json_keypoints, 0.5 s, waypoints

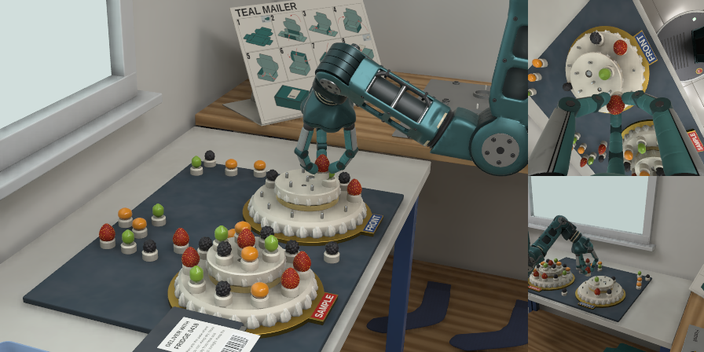R 421 -7 149, 16 -18 -97, -63 74 -24, 22, tips 0 -18 152, 16 9 152, -18 11 152. Base. Camera -253 1100 684, 54 -74 -40, -81 -59 1
{"arm": {"points": [401.4, 14.2, 265.4, 434.1, -22.4, 153.8, 407.4, 8.6, 143.8], "thumb": [0.0, -18.3, 152.0], "index": [16.1, 9.3, 152.1], "middle": [-18.3, 10.5, 152.1]}, "base": [0.0, 0.0, 0.000]}

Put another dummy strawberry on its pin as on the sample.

{"arm": {"points": [370.8, -14.5, 214.7, 392.6, -50.6, 101.5, 379.3, -27.5, 94.9], "thumb": [0.0, -9.9, 148.1], "index": [4.0, 2.8, 146.1], "middle": [-6.4, 4.2, 146.7]}, "base": [-0.2, 0.0, 0.000]}
